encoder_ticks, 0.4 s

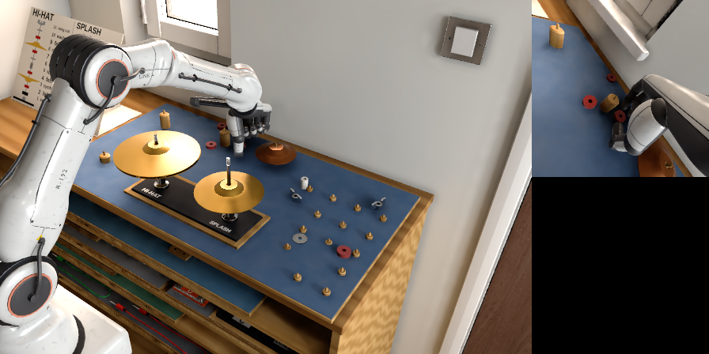R joints 2 33 86 27 36 -66, 779 70 10, 3 1 -100, 88 47 3, 20, tips 24 38 154, 24 96 156, 9 61 106, -14 57 94, -31 55 84. Torso joints 366. Base. Camera -180 -644 752, 68 45 -58, 56 -83 2
2066,2422,3027,2360,2461,1297,20,24,38,154,24,96,156,9,61,106,-14,57,94,-31,55,84,366,0,0,2048

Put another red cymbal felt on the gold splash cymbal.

2065,2423,3028,2362,2460,1296,12,25,43,154,24,91,156,9,61,106,-14,57,95,-30,55,84,365,0,0,2048
